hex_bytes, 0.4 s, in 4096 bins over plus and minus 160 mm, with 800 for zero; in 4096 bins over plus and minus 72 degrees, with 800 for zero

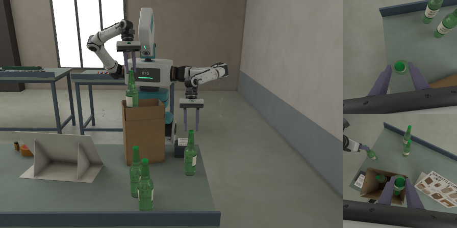R -219 282 1474, 13 92 -38, -95 0 -32, 29. L 117 573 1349, 1 92 -39, -100 0 -2, 50. Base. Camera 1592, 0 34 94, 100 -1 0

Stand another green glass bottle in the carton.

655820C42800800800FFF7FF8028988008008009C2800800800
